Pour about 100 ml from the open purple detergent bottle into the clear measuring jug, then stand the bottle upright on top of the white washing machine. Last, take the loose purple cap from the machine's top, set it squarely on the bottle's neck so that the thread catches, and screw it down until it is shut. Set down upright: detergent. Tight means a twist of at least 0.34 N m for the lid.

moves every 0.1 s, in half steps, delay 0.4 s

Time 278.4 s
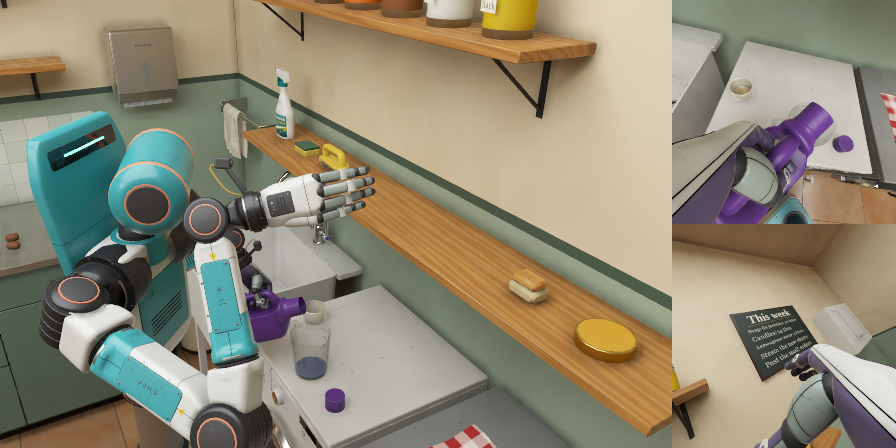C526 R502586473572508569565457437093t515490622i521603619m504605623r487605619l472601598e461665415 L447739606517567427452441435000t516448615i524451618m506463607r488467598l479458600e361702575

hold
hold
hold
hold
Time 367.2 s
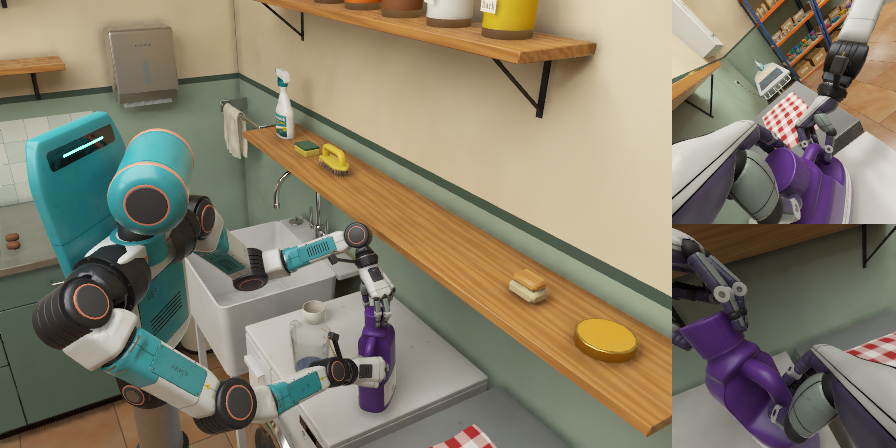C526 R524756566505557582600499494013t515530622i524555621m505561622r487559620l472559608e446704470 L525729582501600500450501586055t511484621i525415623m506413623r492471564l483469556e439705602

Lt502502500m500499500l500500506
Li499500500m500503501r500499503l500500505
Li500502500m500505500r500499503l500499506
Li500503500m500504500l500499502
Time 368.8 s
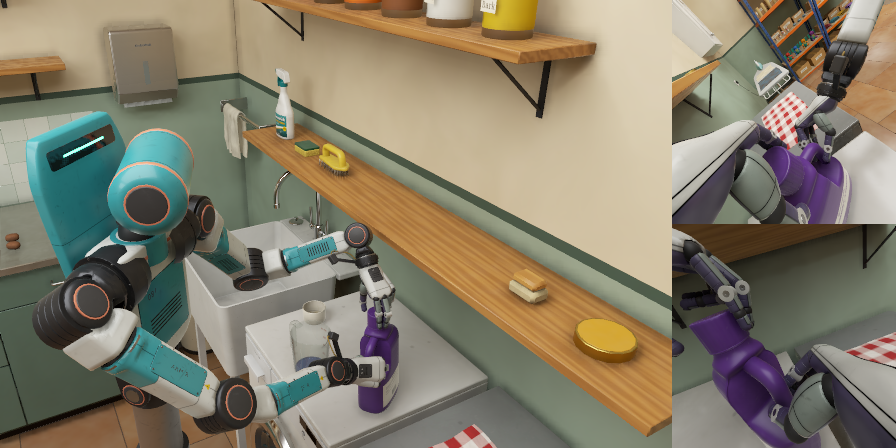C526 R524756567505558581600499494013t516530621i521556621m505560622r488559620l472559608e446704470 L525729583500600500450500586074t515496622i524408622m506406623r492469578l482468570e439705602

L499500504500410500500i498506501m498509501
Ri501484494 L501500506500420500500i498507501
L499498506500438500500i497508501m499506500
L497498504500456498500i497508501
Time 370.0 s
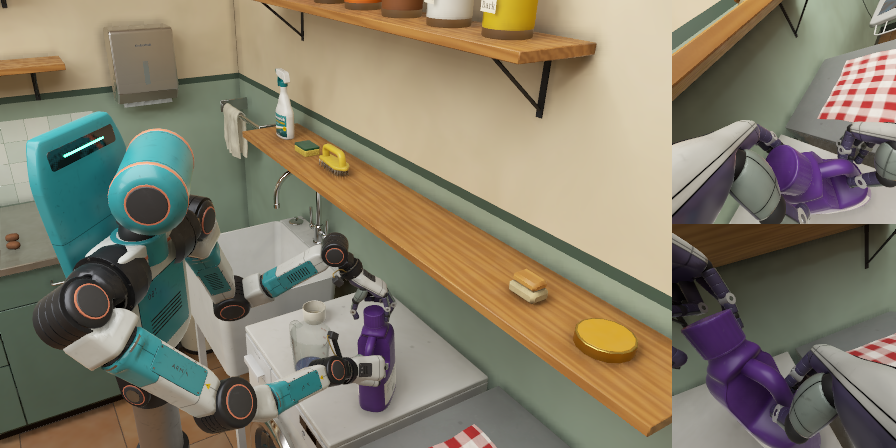C526 R523756567505558582600499495013t514531621i517557621m505561622r487561620l472559608e446704471 L524730583499600499400499501068t515496622i523414623m506410622r492469578l482468570e428718586

Li501502500m500505500
Lt500497500i501500500m500505500
Lt500496500i500501500m500505500
Lm500505500
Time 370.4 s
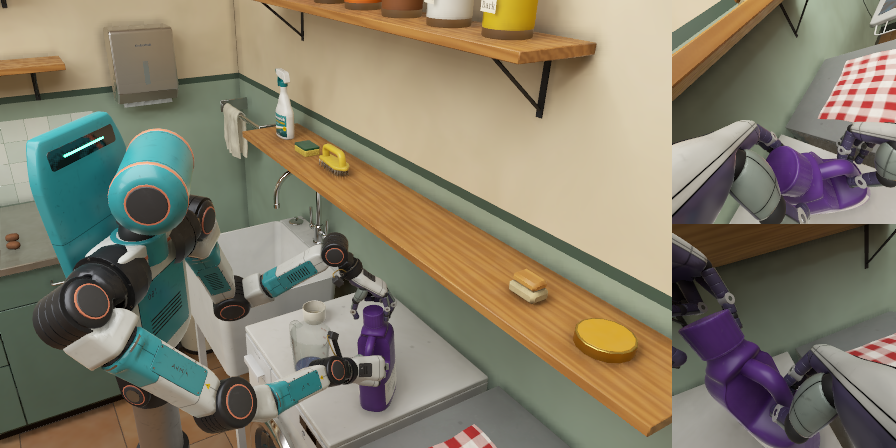C526 R523756567505558582600499495013t514531621i520557621m505562622r488562620l472559608e446704471 L524730583499600499400499501067t515495622i523416623m507410623r492469578l482468570e428718586

Lt499496500m499500500
Lt499497500m500499500
Lt500497500
Rt508541474i499484494m499487494r501487495
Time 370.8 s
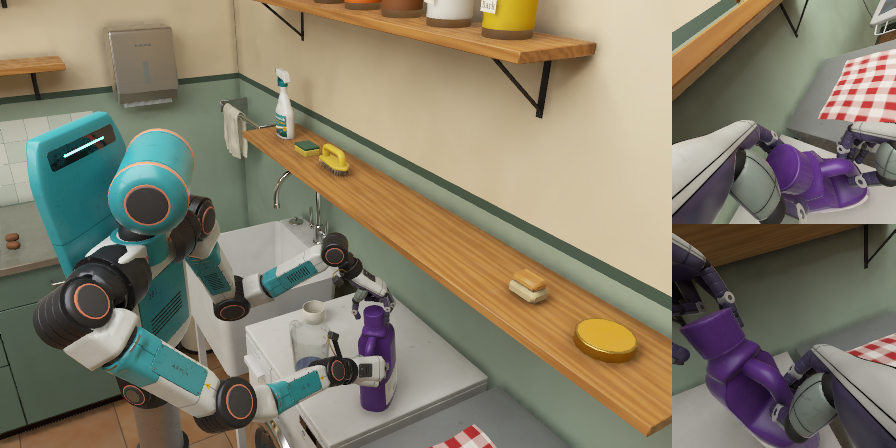C526 R524756567505558582600499495013t514531621i521557621m505562622r488562620l472559608e446704471 L524730583499600499400499501061t516490622i525414623m507415623r492469578l482468570e428718586

Lt500498500
Lt500498500
hold
Rm501486494r502489496
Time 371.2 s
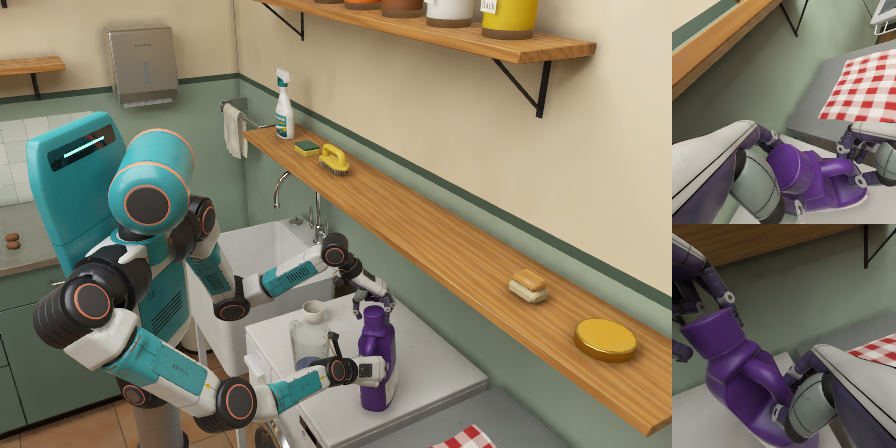C526 R524756567505558582600499495013t515532621i521557621m505562622r488562620l472559608e446704471 L524730583499600499400499501058t515487622i525413622m506414623r492469578l482468570e428718586

hold
hold
hold
Lt500496500i498508501m500504500r500500499
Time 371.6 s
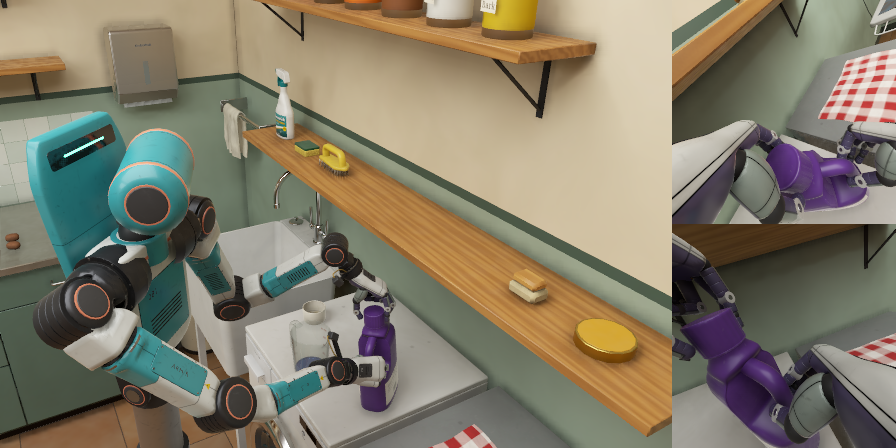C526 R524756567505557582600499495013t515531621i521557621m504562622r487561620l472559608e445705471 L524730583499600499400499501056t515485622i525413622m507414623r492469578l482468570e428718586

Lt501480496i498516500m499512498r500501496l501500497
Lt503465489i497525499m499521496l502501496
Lt504460484i497528497m499523494r500501496
Lm500521495r500501496l502500496
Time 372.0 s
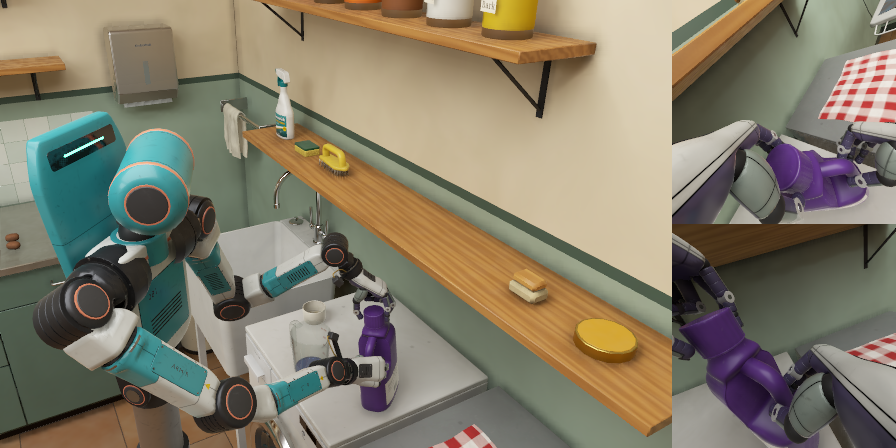C526 R524756567505558582600499494013t515531621i522557621m506562622r489562620l472559608e445705471 L524730583499600499400499501056t515485622i525413622m507414623r492469578l482468570e428718586

Lt505460483i497528496m500521494r500501496l501501496
Lr500501496
Lr500501496l501501496
Lr500501496
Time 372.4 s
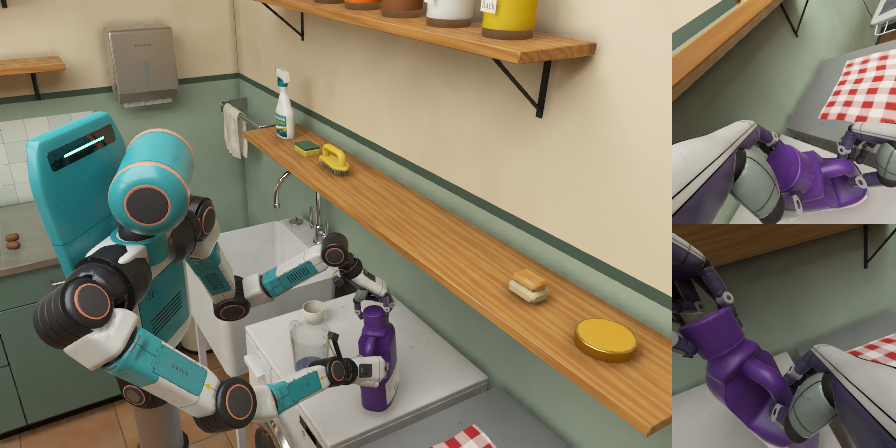C526 R524756567505558582600499494013t515531621i522557621m506562622r489562620l472559608e445705471 L525730583499600499400499501049t515481622i525416623m505419622r492470575l483469566e428718586

hold
Lr500501496l500500498
hold
hold
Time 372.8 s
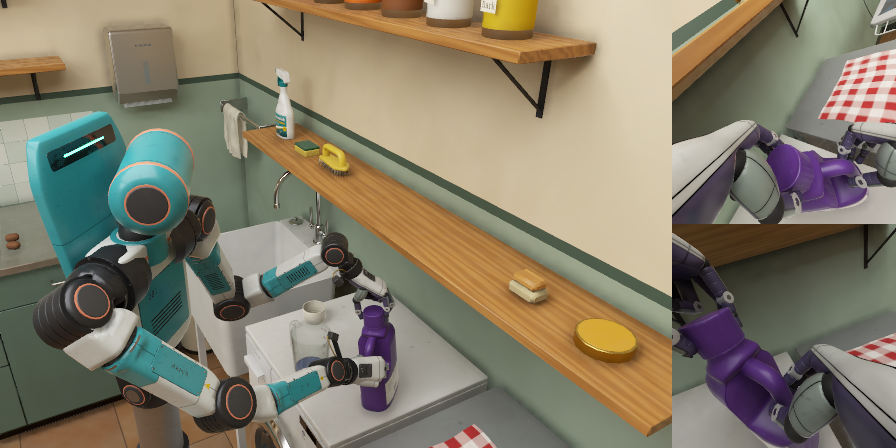C526 R524756567505558582600499494013t515531621i522557621m506562622r489562620l472559608e445705471 L524730583499600499400499501048t515481622i525416623m505419622r492471570l484470561e428718586

Rt508541475r500489496 Lr500500497l500499499
hold
hold
hold
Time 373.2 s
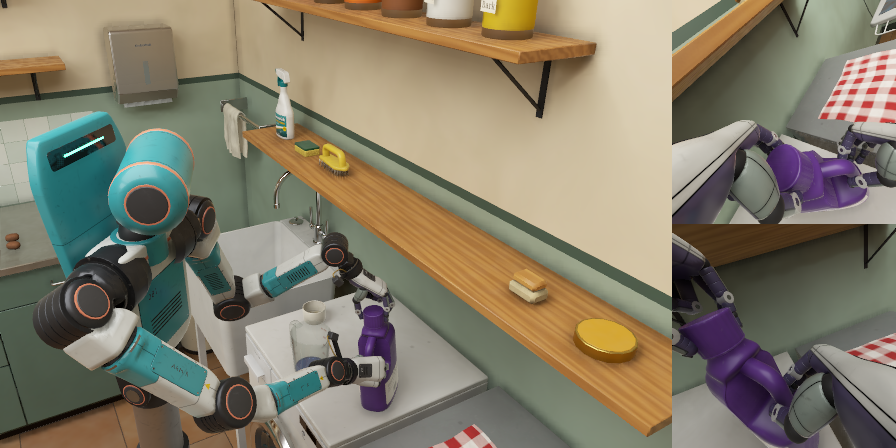C526 R523756567505558582600499494013t515531621i522557621m506562622r489562620l472559608e445705471 L524730583499600499400499501048t515481622i525416623m505419622r492472567l483470558e428718586

Lr499499498
hold
hold
hold
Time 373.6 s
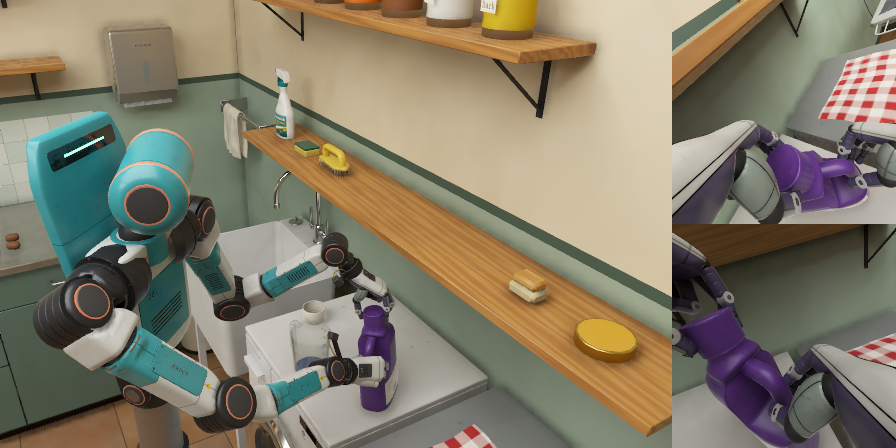C526 R523756567505557582600499495013t516531621i522557621m506562622r488561619l472559608e445705471 L524730583499600499400499501048t515481622i525416623m505419622r492472565l483469557e428718586

hold
hold
hold
hold
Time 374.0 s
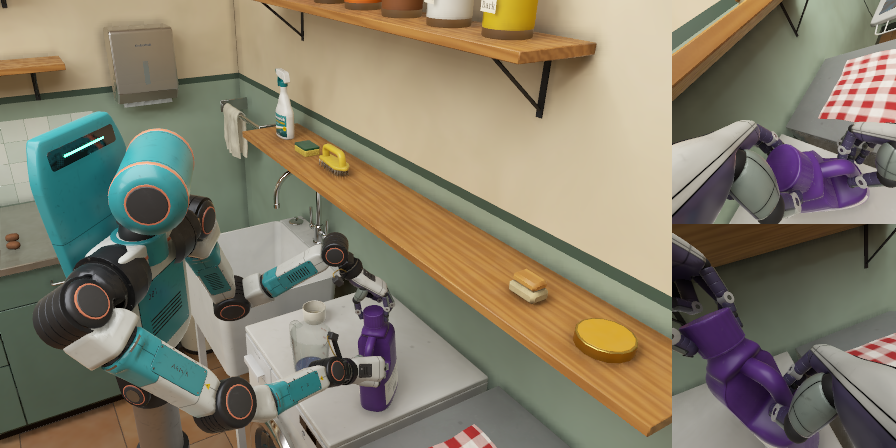C526 R523756567505557582600499495013t516531621i522557621m506562622r488561619l472559608e445705471 L524730584499600499400499501048t515481622i525416623m505419622r492471564l483469557e428718586

hold
hold
hold
Ri498485495m499486493
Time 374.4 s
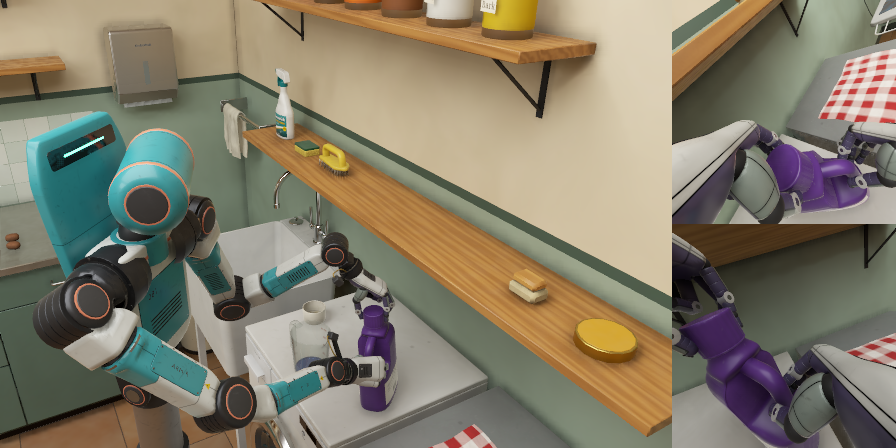C526 R523756567505557582600499495013t516531621i522557621m506562622r488561619l472559608e445705471 L524730584499600499400499501048t515481621i525416623m505419622r492471564l483469557e428718586

hold
hold
hold
hold
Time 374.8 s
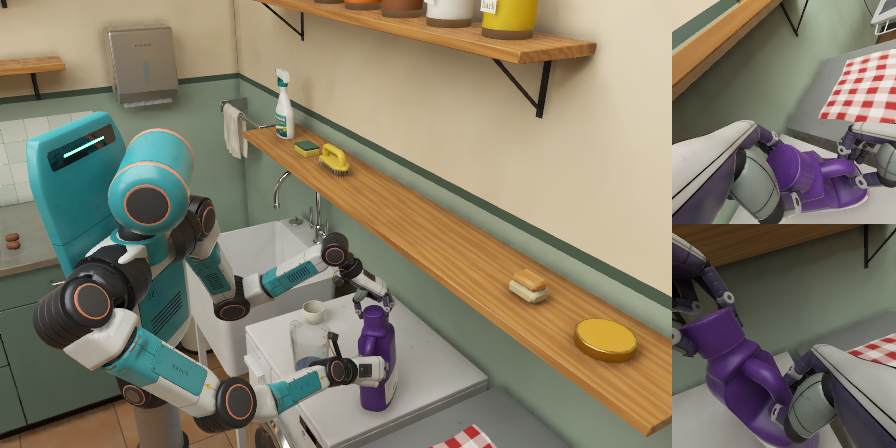C526 R523756567505557582600499495013t516531621i521557621m506562622r488561619l472559608e445705471 L524730584499600499400499501048t515481621i525416623m505419622r492471564l483469557e428718586

hold
hold
hold
Lt506461483i496529496l501500500
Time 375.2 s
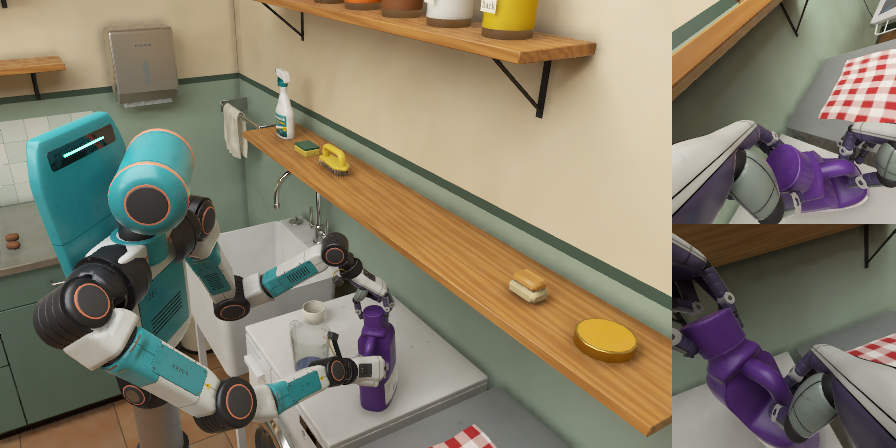C526 R523756567505557582600499495013t515531621i519557622m505561622r488561619l472559608e445705471 L524730584499600499400499501048t514481621i525416623m505419622r492471564l483469557e428718586

hold
hold
hold
hold
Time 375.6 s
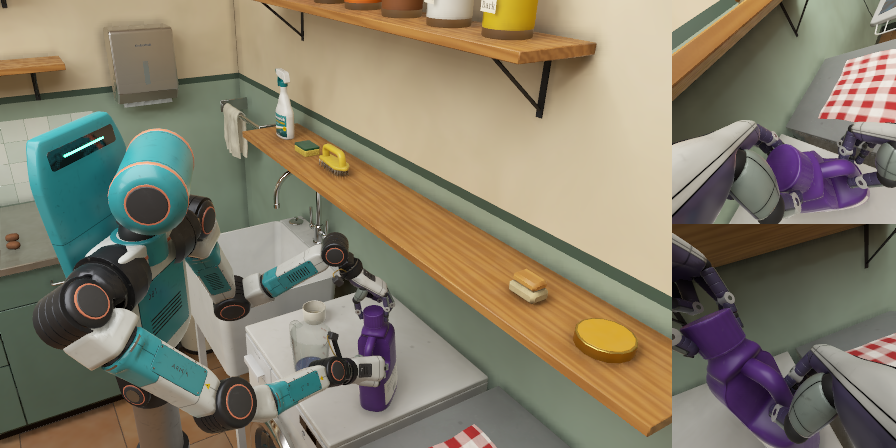C526 R523756567505557582600499495013t515531621i519557622m505561622r488561619l472559608e445704471 L524730583499600499400499501048t514481621i525416623m505419622r492471564l483469557e428718586

hold
hold
hold
R503502494 L500500498
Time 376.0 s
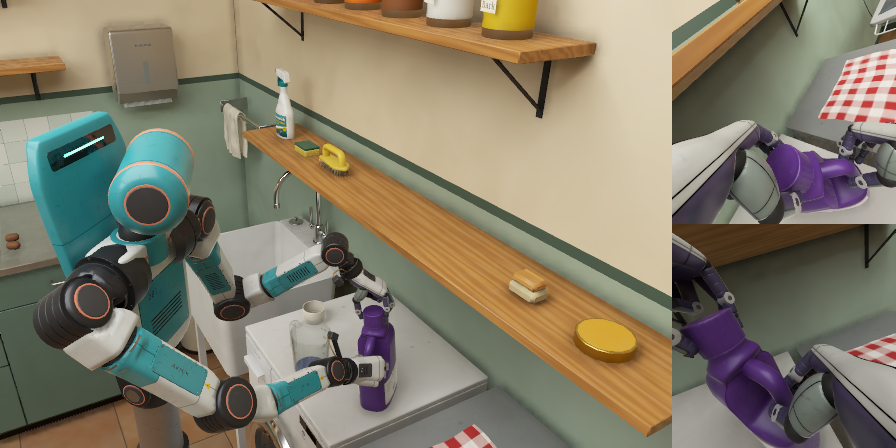C526 R523756567505557582600499495013t515531621i519557622m505561622r488561619l472559608e446704471 L524730584499600499400499501048t515481621i525416623m505419622r492471564l483469556e428718586

R505502493 L505500497
R508502491 L511502496
R510504491 L515502494
R512504492 L515502494
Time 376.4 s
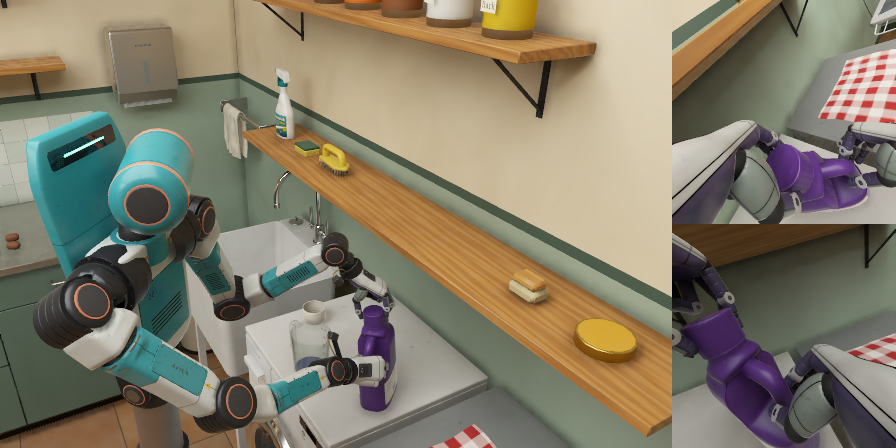C526 R523756567505557582600499495013t515531621i519557622m505561622r488561619l472559608e446704471 L524730583499600499400499501048t515481621i525416623m505419622r492471564l483469556e428718586

R512506492 L515502494
R509506493 L515502496
R507506493 L513502496
R505506493 L509502495501498496500
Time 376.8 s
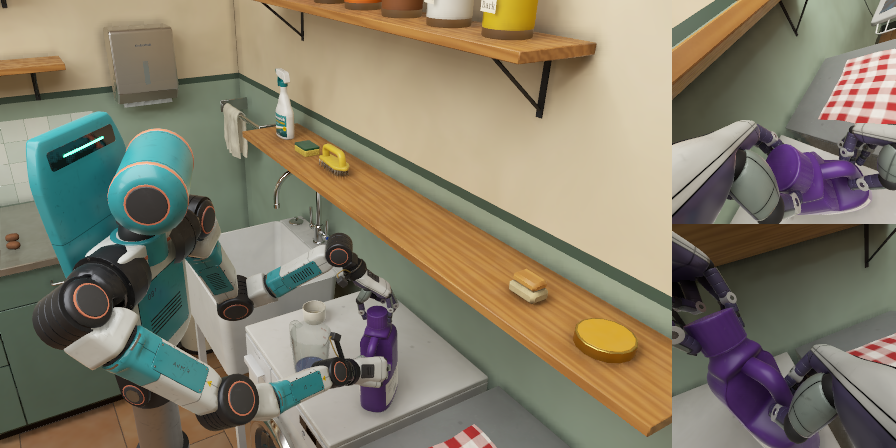C526 R525756567505557582600499495013t516531621i519557622m505561622r488560619l472559608e447703471 L527730583498600499400498501048t514481621i525416623m505419622r492471564l483469556e431718586

R503506492 L507502497
Lt509461484i495529496m501521495
R501506494
hold
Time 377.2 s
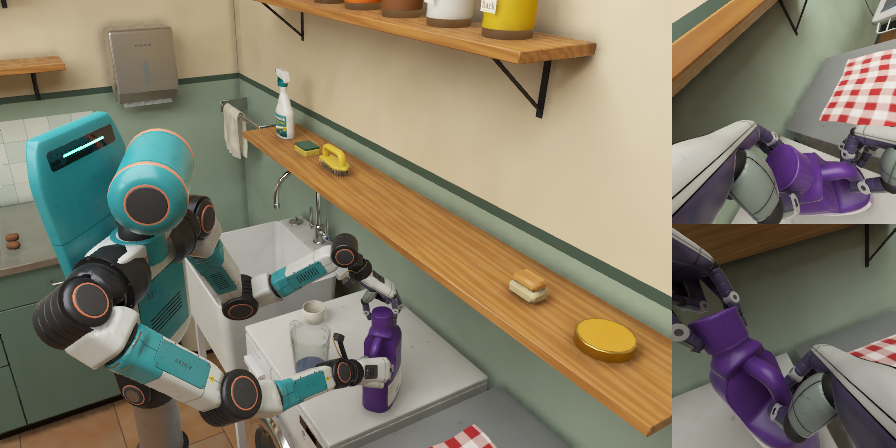C526 R527756567505557582600499495013t517531621i519557622m505561622r488559619l472559608e448702473 L530730582497600499400497501048t512481621i525416623m505419623r492471564l483469556e434717585

Rt505541476r501492497
Lt511461484m500522494
hold
hold
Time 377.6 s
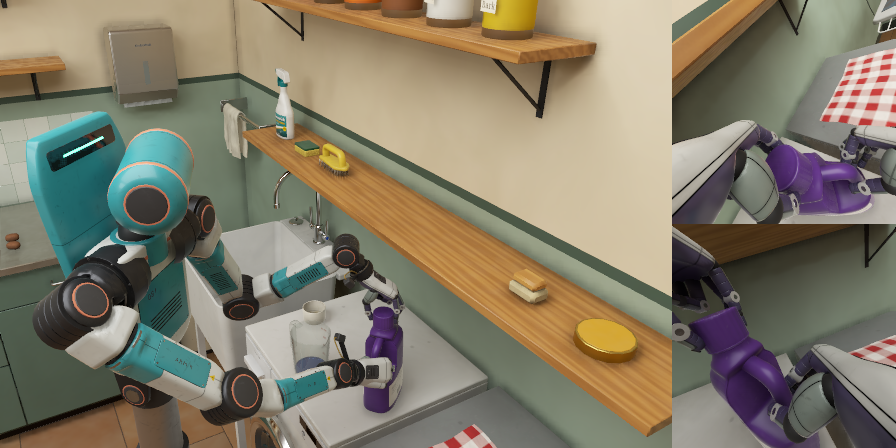C526 R528756566505557582600499495013t517531621i519557622m505561622r488559619l472559608e448701473 L531730582497600500400497501048t512481621i524416623m506418623r492471564l483469556e435717585

hold
hold
hold
hold
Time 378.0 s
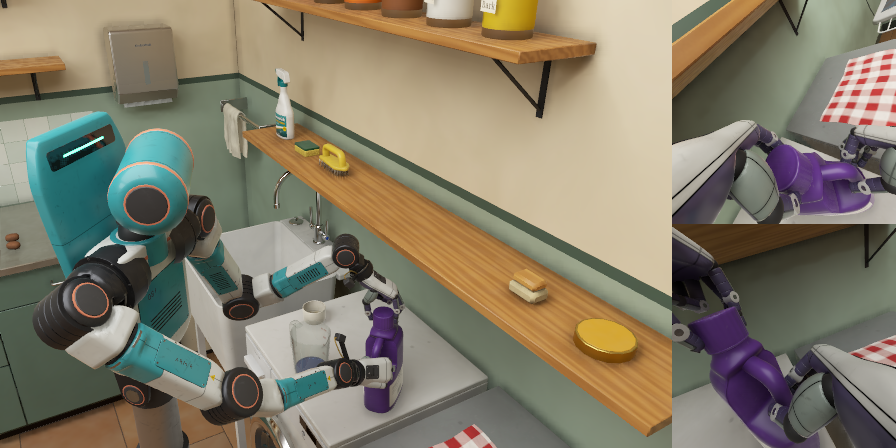C526 R528756566505557582600499495013t517531621i519557622m505561622r488559619l472559608e448701473 L531730582498600500400498501048t513481621i524416623m506418623r492471564l483469556e435717585

hold
hold
Rt504541476
Lt511460484
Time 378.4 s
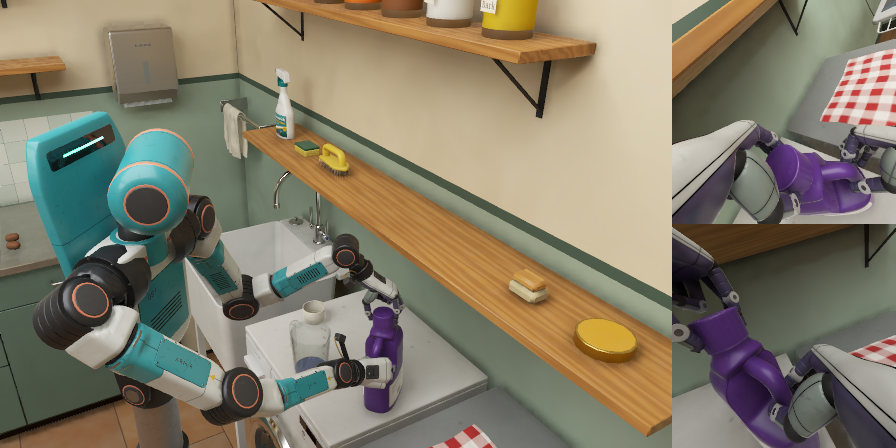C526 R528756566505557582600499495013t517531621i519557622m505561622r488559619l472559608e449701473 L531730582497600500400497501048t513481621i524416623m506418623r492471564l483469556e435717585

L502504498
L505506497
L507508497498504498500
L507506497498510498500
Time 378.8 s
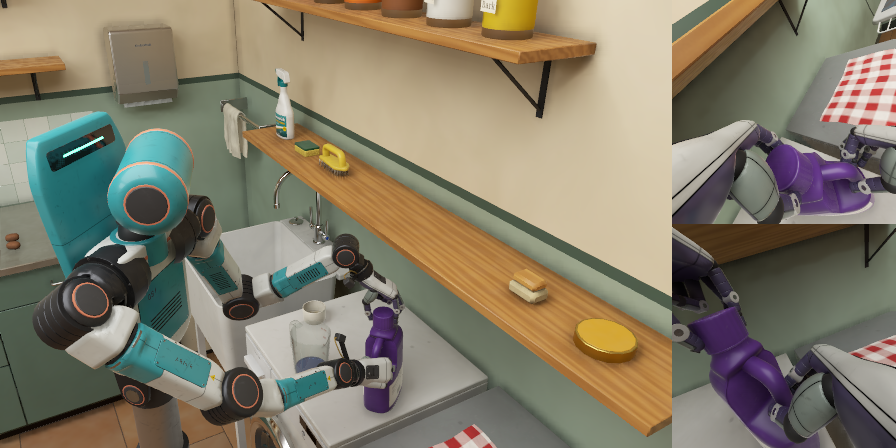C526 R528756566505557582600499495013t516531621i519557622m505561622r488560619l472559608e449701473 L531730582497600500400497501048t513481621i524416623m506418623r492471564l483469556e435717585

L504506499499516496500
L502508498499524496500
L500506498499530496500
L498508498499530496500
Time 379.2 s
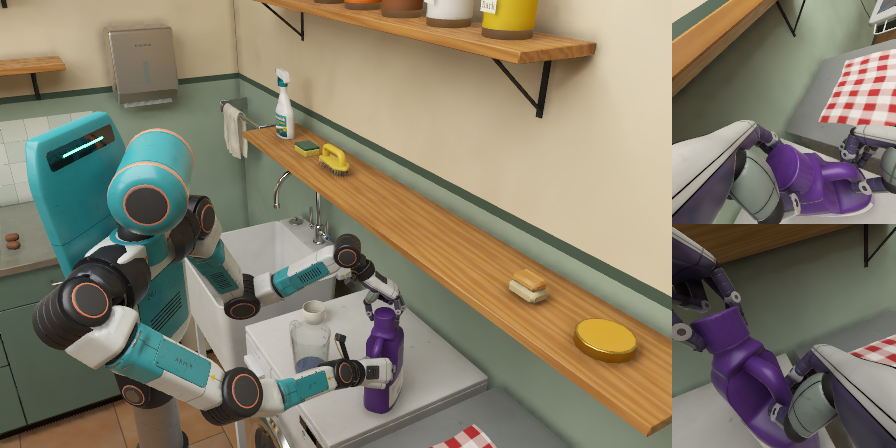C526 R528756566505557582600499495013t517531621i519558622m505561622r488559619l472559608e449701473 L532730582497600500400497505048t514481621i524416623m506419623r492471564l483469556e436717586

L498508498498530498500
L498508498498532498500t501460484i498529496m501518495
Rt502541476r501493497 L496510497498532498500
L496510497498532498500t496460484i499528496
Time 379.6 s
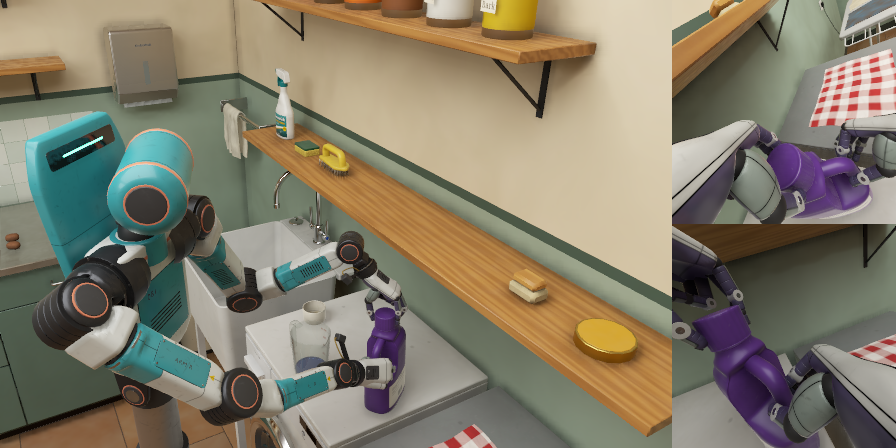C526 R528757566505557582600499494013t517531621i519557622m505561621r488559619l472559608e448701473 L533730582498600500403498524048t520482621i523416623m505420623r492471564l483469556e437714590

L496510497500534500500t494461484
Rt502543475i502487495r500496499 L496510499500536500500t491461484i500529496
L494510499500536500500
L492510499500534500500t489462485
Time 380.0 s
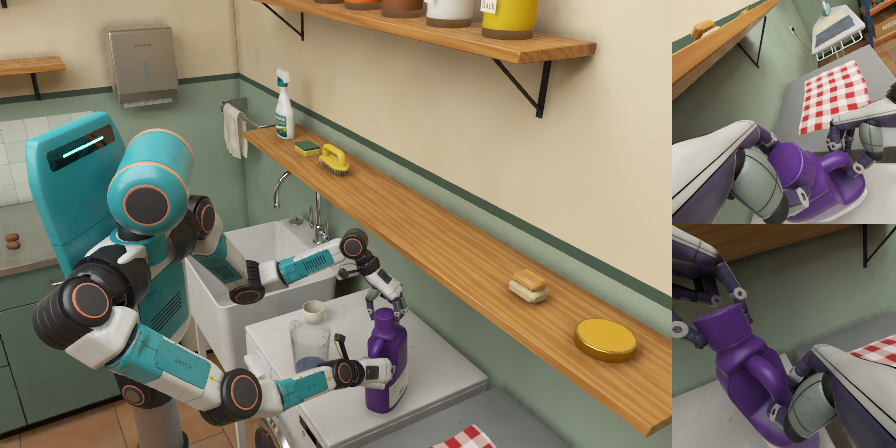C526 R528757566505557582600499494013t517530622i519556621m505560621r488558618l472559608e448702473 L533730582498600500411498545047t526481621i521416623m505421622r492471564l483469556e438711595

Ri499491496 L492510499500526502500t488461484
Ri498492497m500489495 L494512499t487461484
Lt486461484i501529496
hold
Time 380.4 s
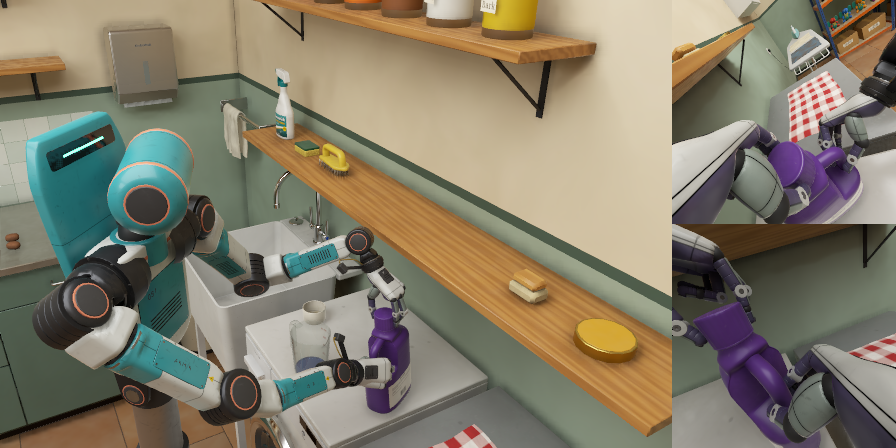C526 R527757566506557582600499494012t517530622i522554621m505560621r488558618l472559608e448702473 L533730582500600501424499565047t526480621i520415623m504421622r492471564l483469556e440708599

Lt487462484
Rt501543474i499489496
Lt489462485m503520495
hold
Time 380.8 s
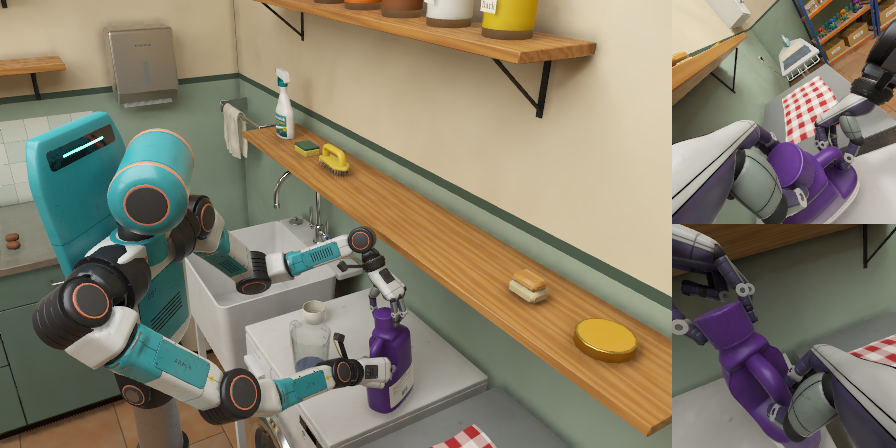C526 R527757567506558582600499494013t517530622i521555621m505560621r488559618l472559608e447702474 L533729581500600500428500570048t522480621i521415623m504420622r492471564l483469556e442706600

hold
Lt490462485i500529497
hold
hold
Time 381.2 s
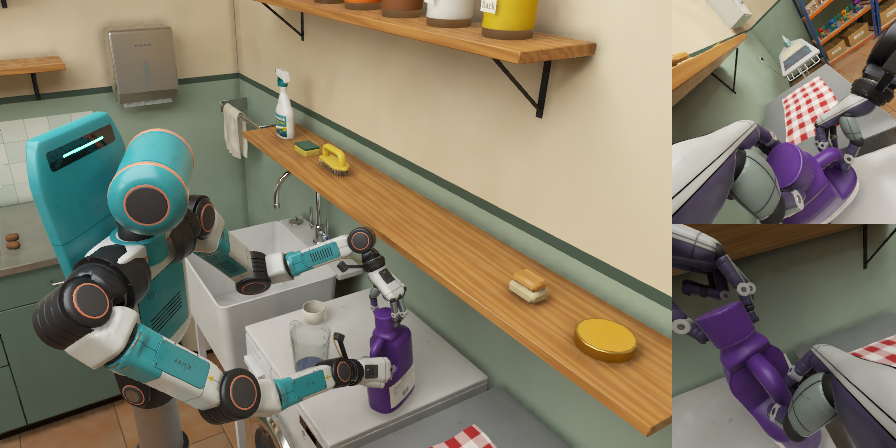C526 R527757567506558581600498494012t517530622i521555621m505560621r488559618l472559608e447702474 L533729581500600500428500569048t518480621i522415623m505419622r492471564l483469556e442707599

hold
hold
Rt500543474i500490497
hold
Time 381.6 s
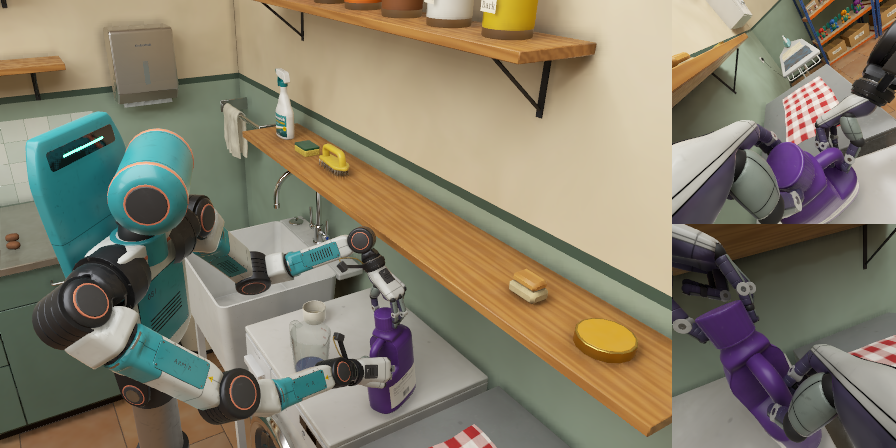C526 R527757567506558581600498493012t517530622i521555621m505560621r488559618l472559608e447702474 L533729581501600500428501569048t516480622i523415623m506419622r492471564l483469556e442707599

hold
hold
hold
hold
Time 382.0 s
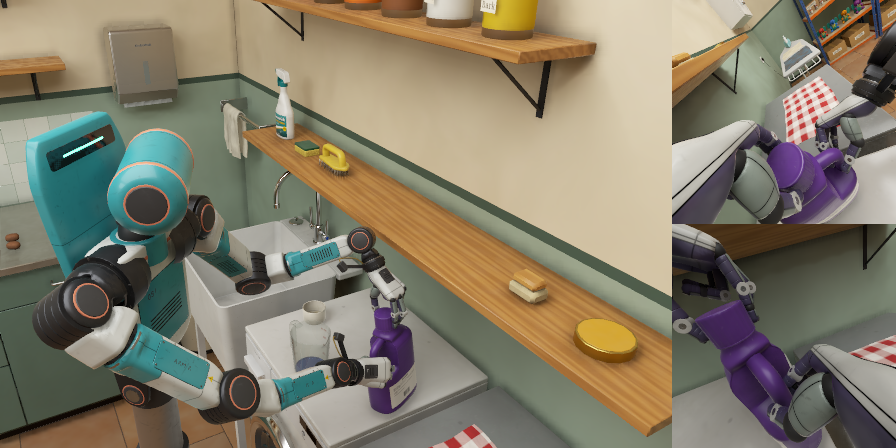C526 R528757567506558581600498493013t517530622i521555621m505560621r488560618l472559608e447702474 L533729581501600500428501569048t515480622i524415623m506419622r492471564l483469556e441707599

hold
hold
hold
hold
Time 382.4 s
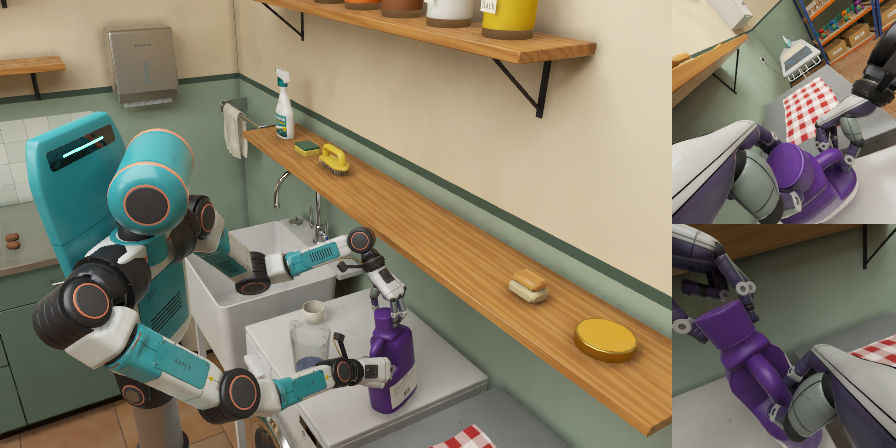C526 R528757567506558581600498493012t517530622i522555621m505560621r488560618l472559608e447702474 L533729581501600499428501569048t515480622i524415623m506419622r492471564l483469556e441707599

hold
hold
hold
Rt499543473i499492497
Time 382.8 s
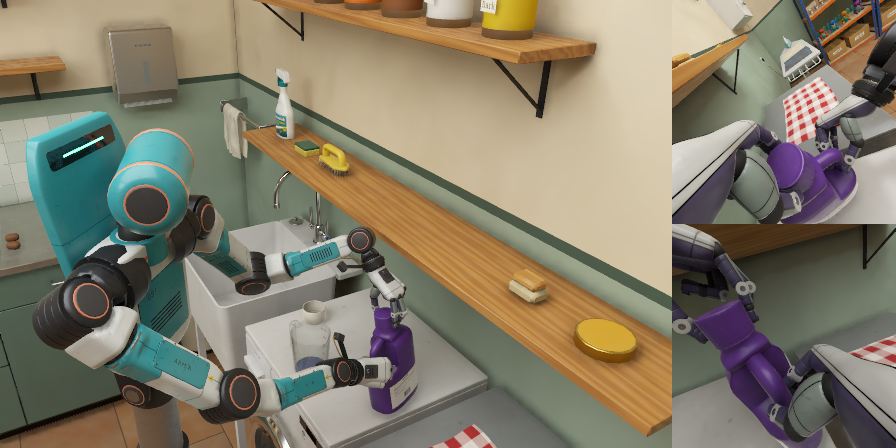C526 R528757567506558581600498493012t517530622i522555621m505560621r488560618l472559608e447702474 L533729581501600499428501569048t515480622i524415623m506419622r492471564l483469556e441707599

hold
hold
hold
hold
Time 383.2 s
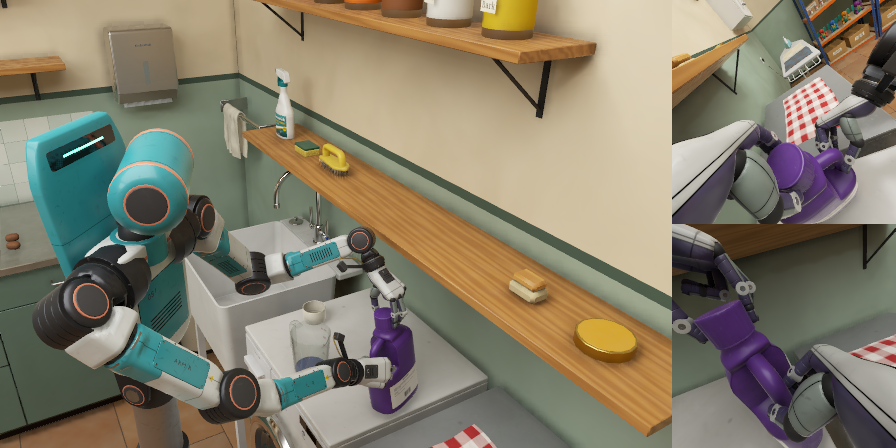C526 R528757567506558581600498493012t517530622i522555621m505560621r488560618l472559608e447702474 L533729581501600499428501569048t515480622i524415623m506419622r492471564l483469556e441707599

hold
hold
Lt493462484i499527497m501519496
hold
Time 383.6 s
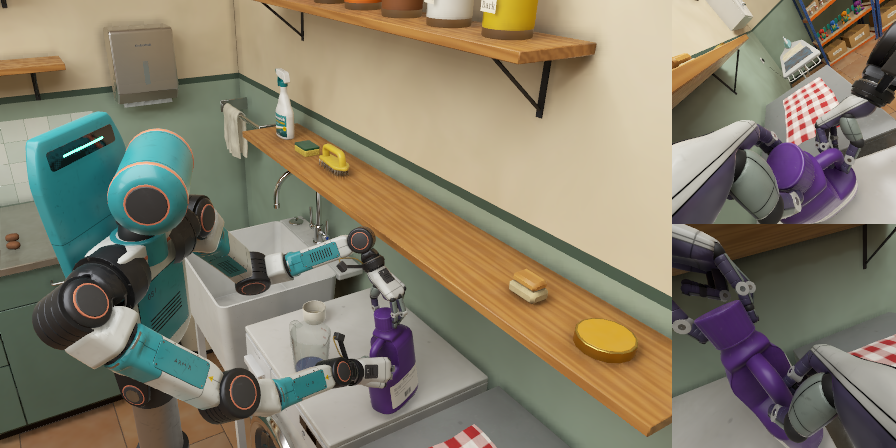C526 R528757567506558581600498493012t516530622i521555621m505561621r488561619l472559608e447702474 L533729581501600499428501569048t515480622i524415623m507419622r492471564l483469556e441707599

Ri499491497m499488495r502492497
hold
hold
Rt501542474m501489496r501492497
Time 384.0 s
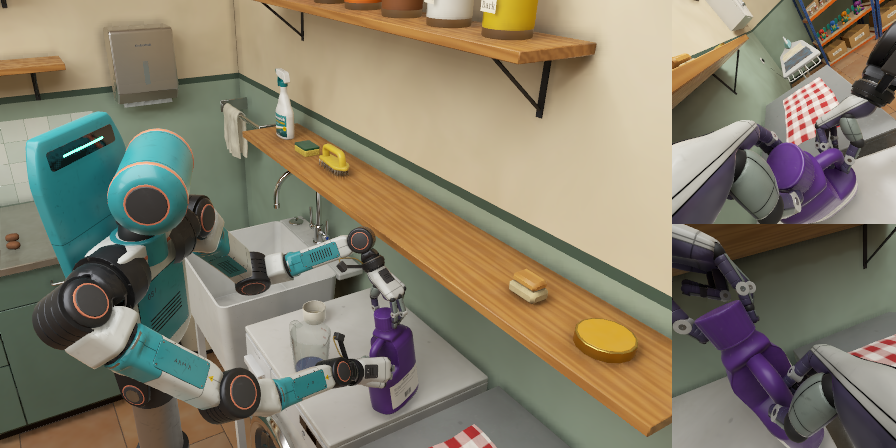C526 R527757567506558582600499493012t515531622i521555621m505561621r487562619l472559608e447702474 L533729581501600499428501569048t515480622i524415623m507419622r492471564l483469556e441707599

hold
hold
hold
hold
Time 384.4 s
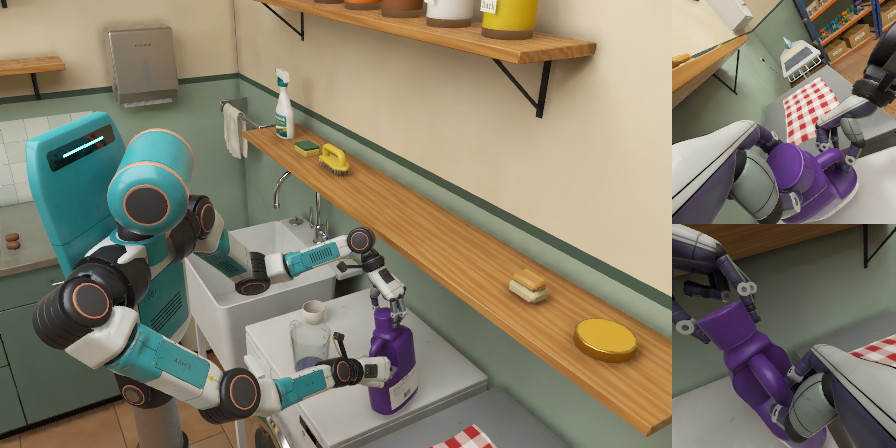C526 R527757567506557582600499494011t514531621i521555621m503561621r489563619l472559608e447702474 L533729581501600499428502569048t514480622i525415623m507419622r492471564l483469556e441707599

hold
hold
Lt496462484m500520495
hold
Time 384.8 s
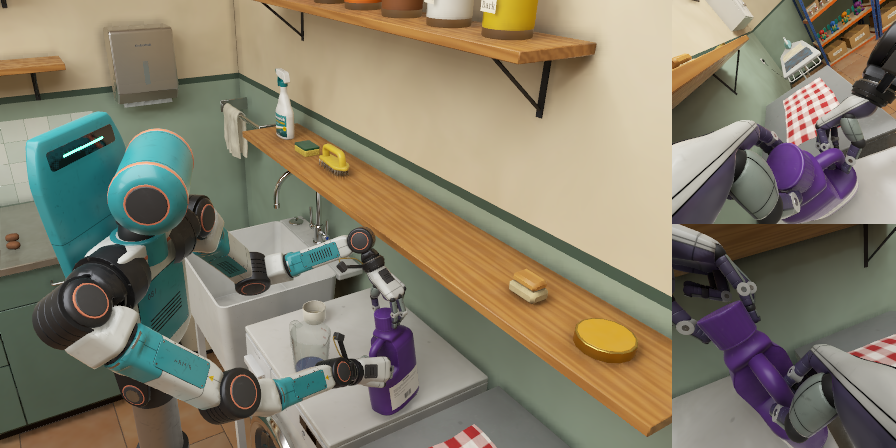C526 R527757567506557582600499494011t514532621i521555621m503561622r489563619l472559608e447702474 L533729581501600499428502569048t513480622i525415623m507419622r492471564l483469556e441707599

hold
hold
hold
Rt503540475m502488494r500491497
